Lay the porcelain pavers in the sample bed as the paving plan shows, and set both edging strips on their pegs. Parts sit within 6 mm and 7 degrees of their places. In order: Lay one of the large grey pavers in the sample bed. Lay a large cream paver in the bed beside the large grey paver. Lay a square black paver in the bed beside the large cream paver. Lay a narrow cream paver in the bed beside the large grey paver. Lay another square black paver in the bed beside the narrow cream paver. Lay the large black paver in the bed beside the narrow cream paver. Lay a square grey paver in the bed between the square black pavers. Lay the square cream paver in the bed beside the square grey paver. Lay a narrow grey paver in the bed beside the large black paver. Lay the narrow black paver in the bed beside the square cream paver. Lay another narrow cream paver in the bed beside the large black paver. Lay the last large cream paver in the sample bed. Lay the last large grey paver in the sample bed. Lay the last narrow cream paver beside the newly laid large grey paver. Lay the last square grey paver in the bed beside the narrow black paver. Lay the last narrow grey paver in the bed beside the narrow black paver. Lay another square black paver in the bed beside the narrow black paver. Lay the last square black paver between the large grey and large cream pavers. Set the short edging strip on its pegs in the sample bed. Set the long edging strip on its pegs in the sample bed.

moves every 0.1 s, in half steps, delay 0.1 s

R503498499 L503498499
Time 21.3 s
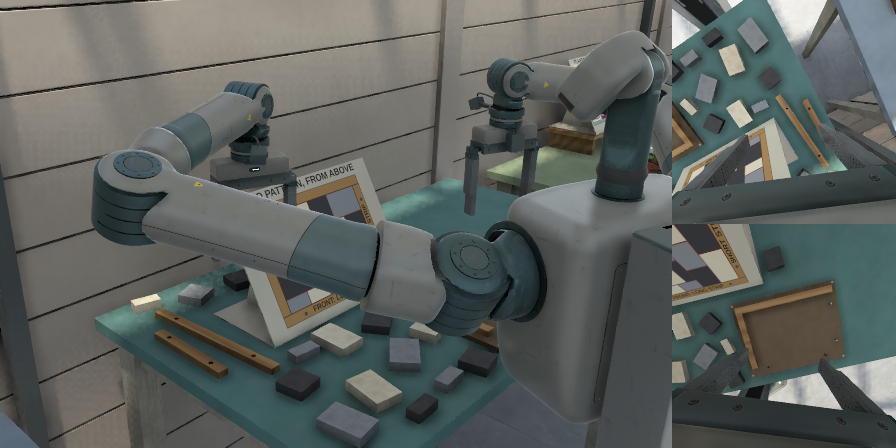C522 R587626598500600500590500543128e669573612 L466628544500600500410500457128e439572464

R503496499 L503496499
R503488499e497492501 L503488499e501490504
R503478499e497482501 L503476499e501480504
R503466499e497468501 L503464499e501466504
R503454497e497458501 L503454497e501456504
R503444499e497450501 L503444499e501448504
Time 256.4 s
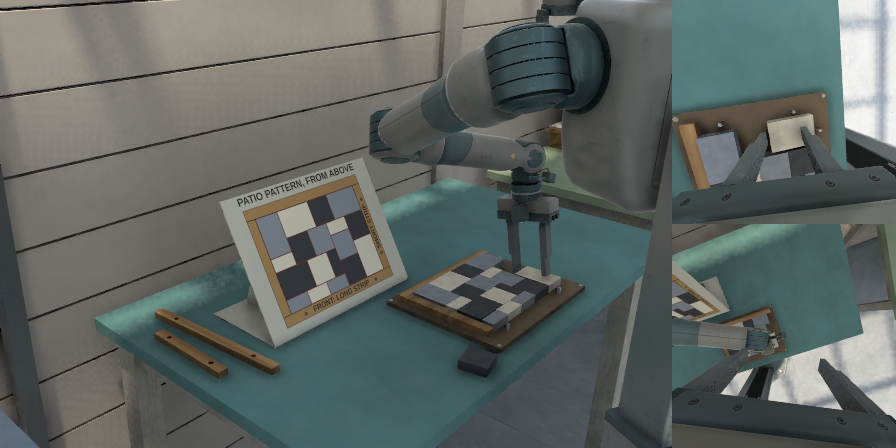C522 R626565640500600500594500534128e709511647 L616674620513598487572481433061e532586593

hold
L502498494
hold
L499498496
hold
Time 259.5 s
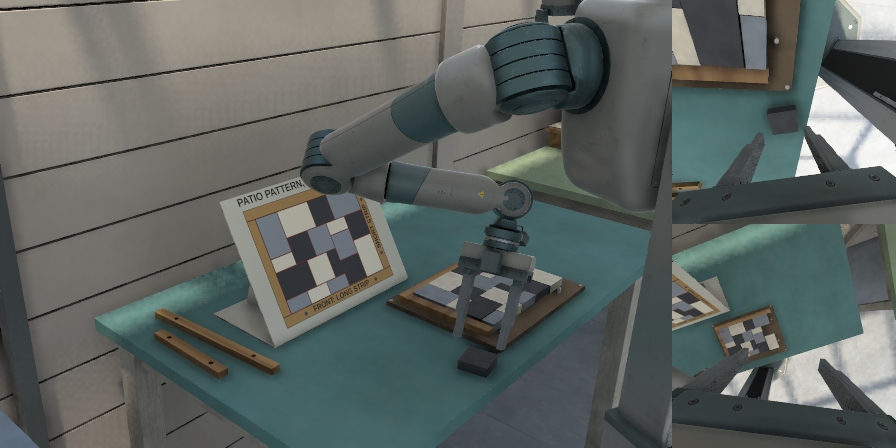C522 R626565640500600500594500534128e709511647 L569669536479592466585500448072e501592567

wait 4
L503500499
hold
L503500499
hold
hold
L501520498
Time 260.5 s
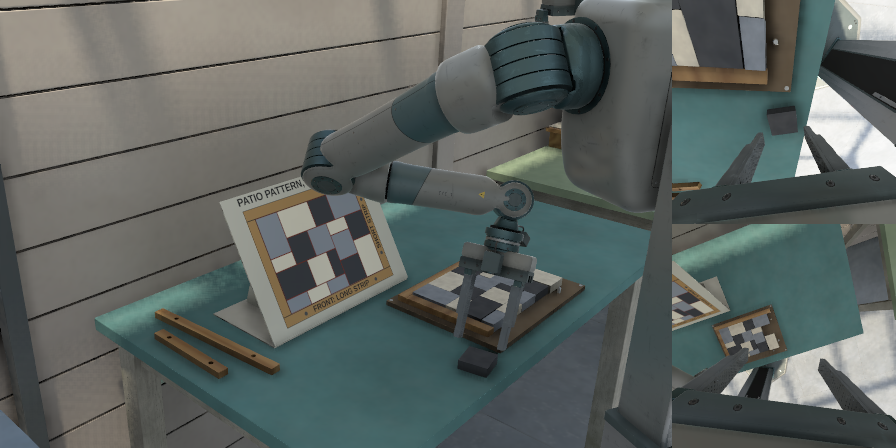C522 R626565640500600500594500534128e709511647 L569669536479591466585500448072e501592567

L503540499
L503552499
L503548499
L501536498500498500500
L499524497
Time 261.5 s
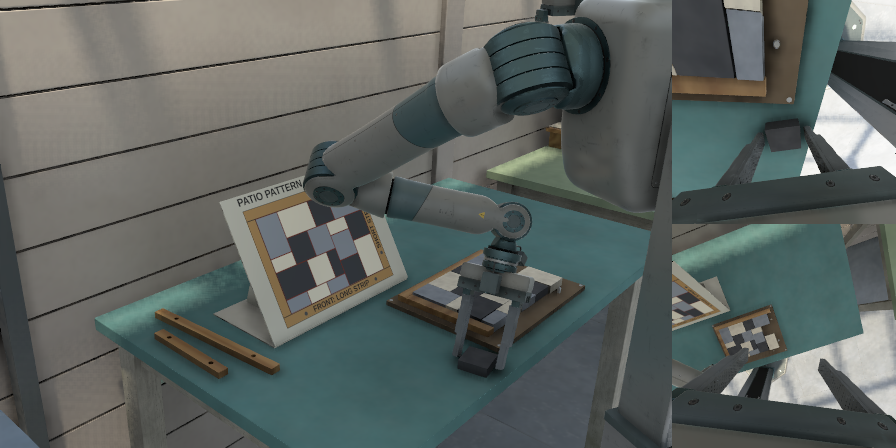C522 R626565640500600500594500534128e709511647 L570679536479591465586500449070e502597564

L501498498500500500460
L501498498500500500490
L501498498500500500490
L501498498500500500490
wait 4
L501474498
L502450501500496500500
L508420515500484500500e483458522
L513410533500472500500e480448523
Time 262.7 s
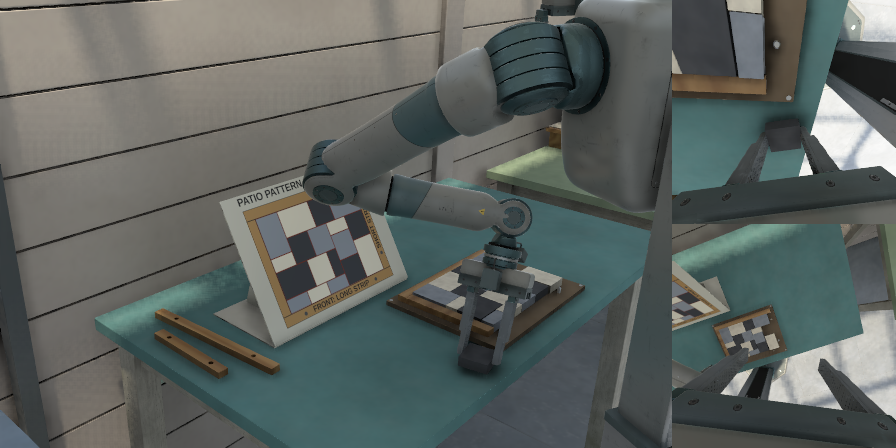C522 R626565640500600500594500534128e709511647 L570676537479591465586500449056e502596565

L526422565500460500500e485446529
L535446589500456500500
L544474606500454500500
L548490614500454500500
L549500616500454500500
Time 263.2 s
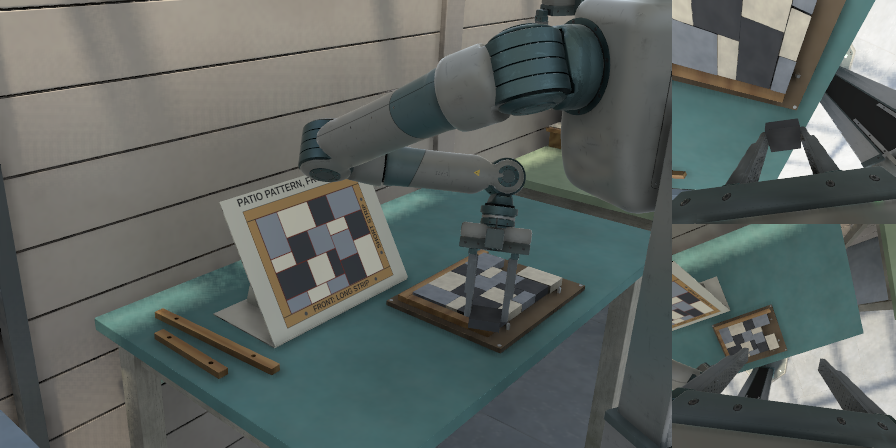C522 R626565640500600500594500534128e709512647 L575662550489591461596500473056e499587570

L549502616502454501500
L549504616502454501500
L547504618502454501500
L547504618502454501500
L547502618503452499500e536496532
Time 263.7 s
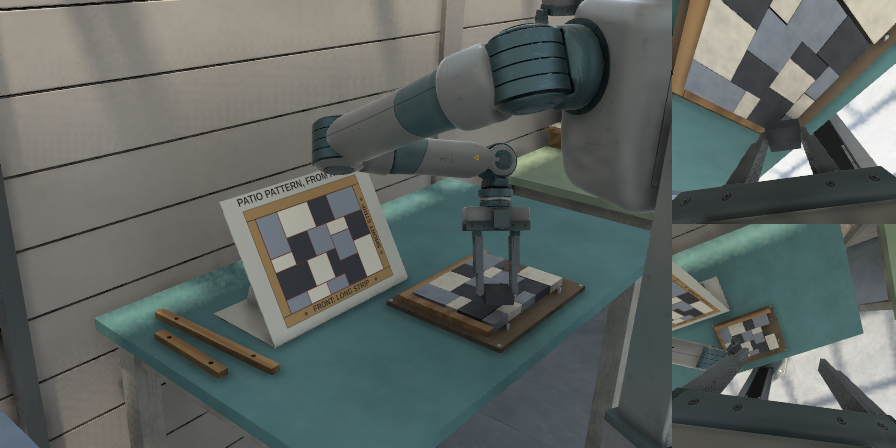C522 R626565640500600500594500534128e709512647 L585663575502591459600500507056e505586576

L549502616503454499500
L549502616503454499500
L547502616502454501500
L547502616502454501500
L547504616502452501500
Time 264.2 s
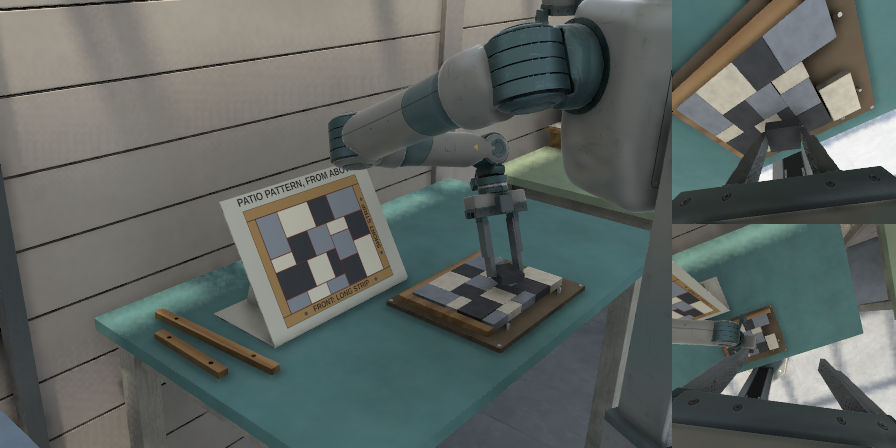C522 R626565640500600500594500534128e709511647 L596664601516591462592500540056e513586583

L548504614502454501500
L545508609502456501500
L540510599502460501500
L531518575503472499500
L522520551503482499500
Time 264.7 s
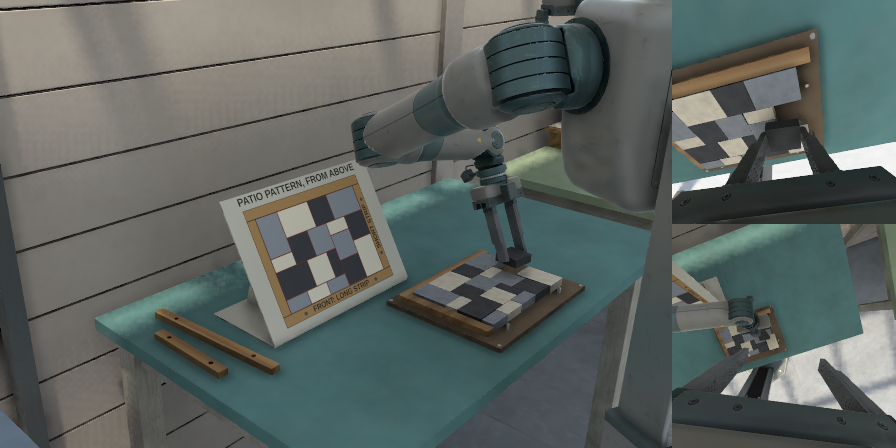C522 R626565640500600500594500534128e709511647 L606666625527591469574501568056e525587590

L509516524
L503508509
hold
hold
hold
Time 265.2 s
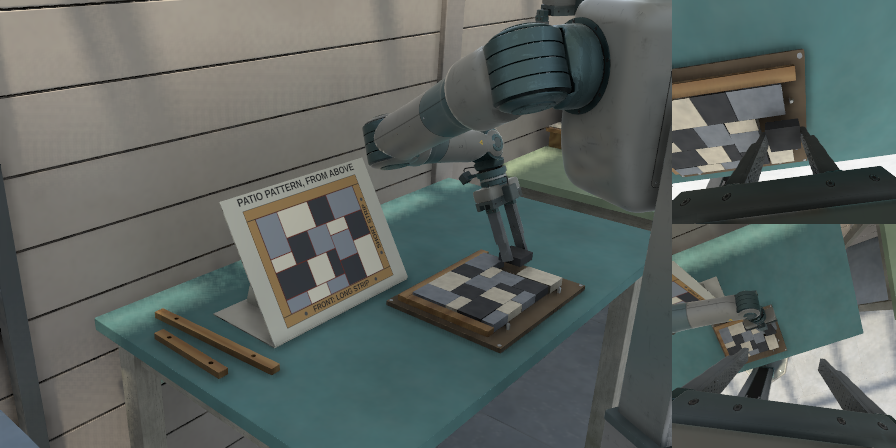C522 R626565640500600500594500534128e709511647 L609669632530591472568500573056e530589591

hold
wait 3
L497496495
hold
hold
hold
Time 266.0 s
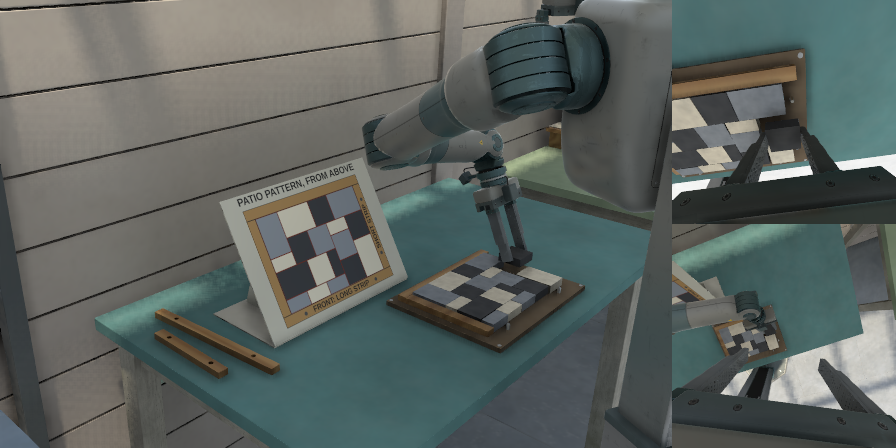C522 R626565640500600500594500534128e709511647 L608669632530591472568500573056e530589591

hold
L496510499
L494522498498500499500
L494530498
L496530499
L496526499
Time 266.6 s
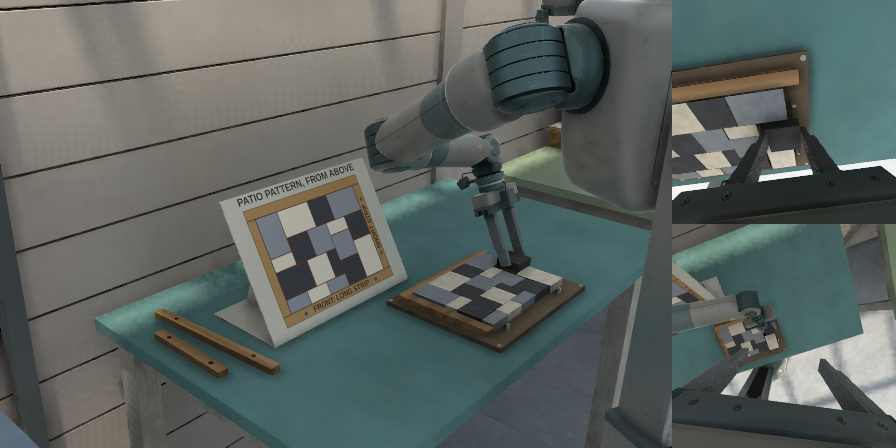C522 R626565640500600500594500534128e709511647 L608673632530591471568501573056e531590591

L499520497
hold
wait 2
L499498497
hold
hold
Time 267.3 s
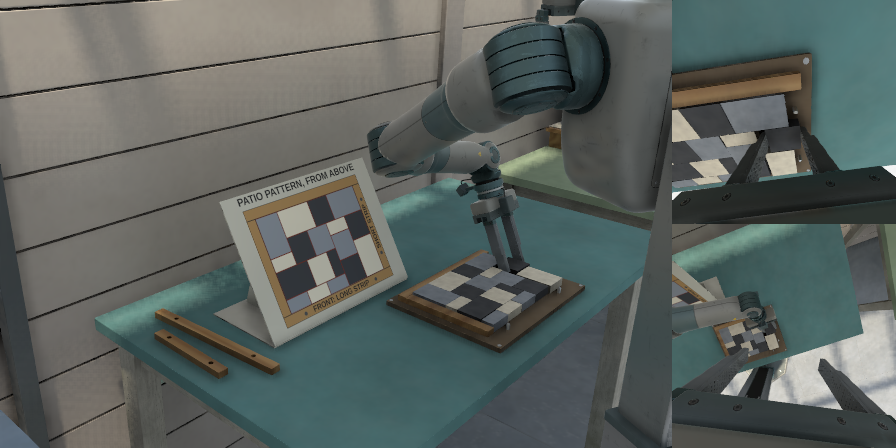C522 R626565640500600500594500534128e709511647 L608676632530591471568501573056e532592590

L499498497500500500510
L499498497500500500505
hold
hold
L499496497505500506500
L499494497507500517500
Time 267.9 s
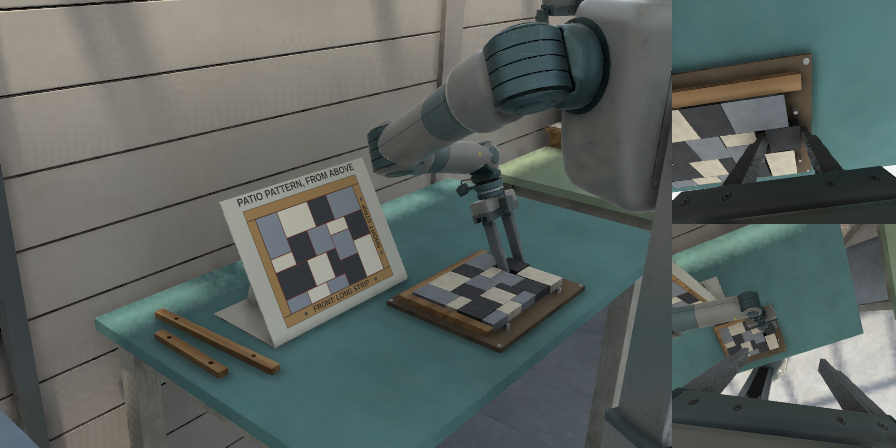C522 R626565640500600500594500534128e709511647 L608676632530591471568501573061e532592590

L501492498512502529500
L501490498512502535500
L501490498513504538500
L499490497513504538500
L499490497513504538500
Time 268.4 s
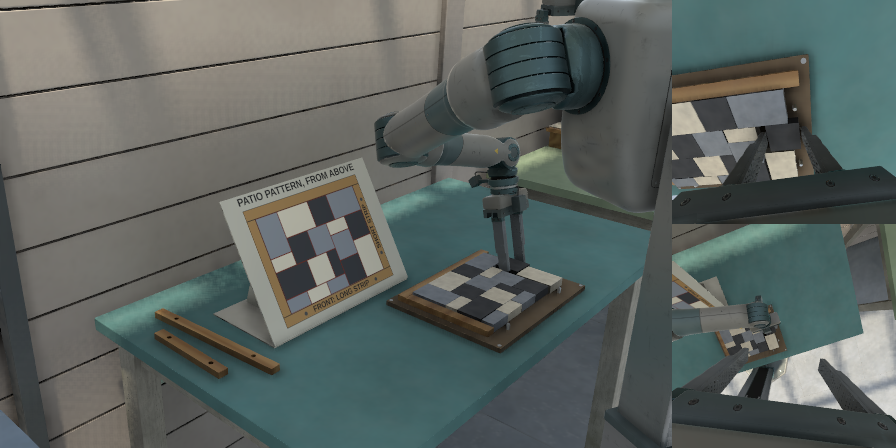C522 R626565640500600500594500534128e709511647 L608675632512597478568508573061e536587594

L499490497513504538500
L494490494511504531500
L488494486507504519500
L481496479
L478498476
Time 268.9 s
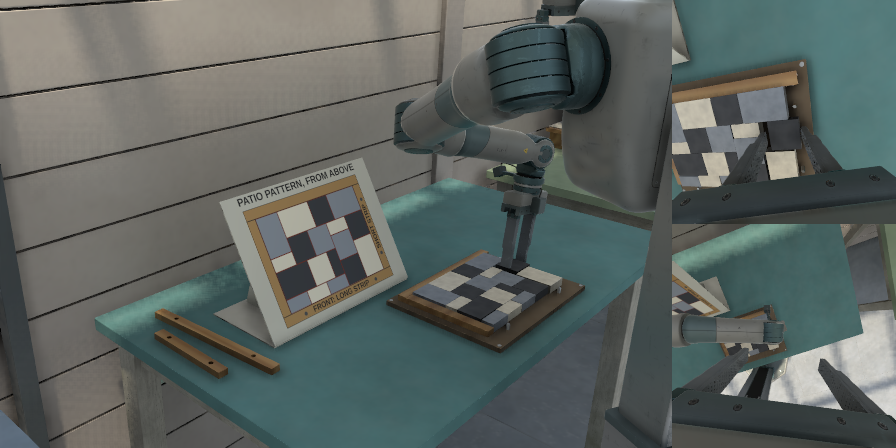C522 R627565640500600500594500534128e709511647 L607674631488598486567518572062e545583600

L483498480
L490498486
hold
hold
hold
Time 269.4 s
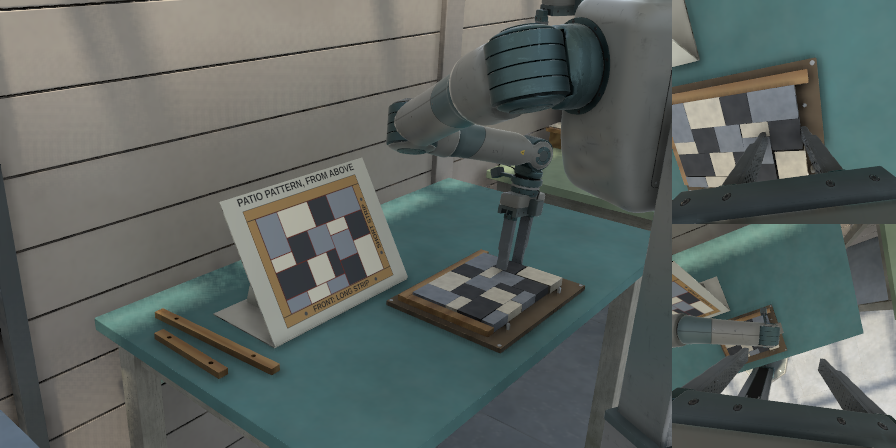C522 R626565640500600500594500534128e709511647 L604674628487598487567518572062e541583599

hold
L502476501
L501454503
L485442493
L462450473500500500476
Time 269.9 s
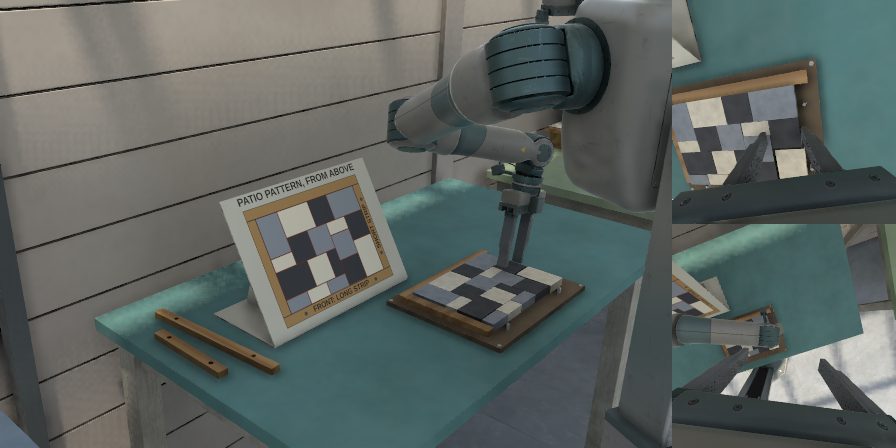C522 R626565640500600500594500534128e709511647 L605671629487598487567518572061e541581599

L430464451503500499500
L405476430503500497500
L387486418504500495500
L383490413504500495500e369486431
L382490415504500495500e372482422
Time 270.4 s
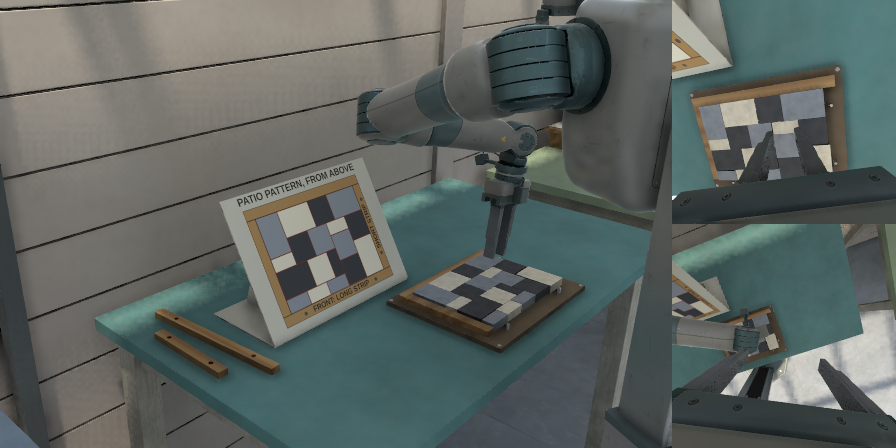C522 R626565640500600500594500534128e709511647 L591663619489599489567516572037e522577593

L384488415504500495500e376478415
L384488415504500495500e378478403
L385490413504500495500e383478394
L383490413506500495500e388476383
L382490415e394472376
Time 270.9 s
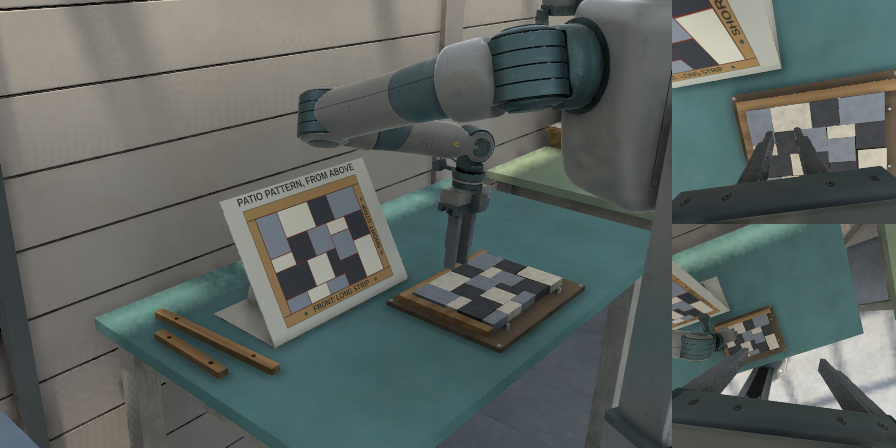C522 R626565640500600500594500534128e709512647 L566661602493599493568510573037e495573574

L382490415504498495500e402466366
L384492415504500495500e410464358
L384490415506500495500e419458351
L384490415506500495500e430456344
L384490415506500495500e442452339
